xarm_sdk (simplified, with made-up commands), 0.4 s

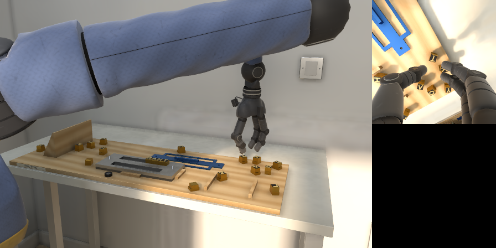R 834 -446 84, 8 2 -100, 87 -49 6, 32, tips 0 -28 177, 15 27 178, -15 26 178. Base. Camera -232 -723 447, 87 42 -26, 44 -90 1
arm.set_servo_cartesian([834.2, -445.7, 84.0, 176.7, -3.1, 60.7])
arm.set_gripper_position(177)
arm.move_thumb(0.0, -27.7, 176.6)
arm.move_index(15.2, 26.5, 178.1)
arm.move_middle(-15.2, 26.4, 177.9)
base.move(0.0, 0.0, 0.0)

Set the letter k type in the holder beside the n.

arm.set_servo_cartesian([853.6, -476.0, 70.3, 176.4, -1.2, 55.0])
arm.move_thumb(0.0, -28.5, 176.4)
arm.move_index(15.2, 26.7, 178.1)
arm.move_middle(-15.2, 26.5, 177.8)
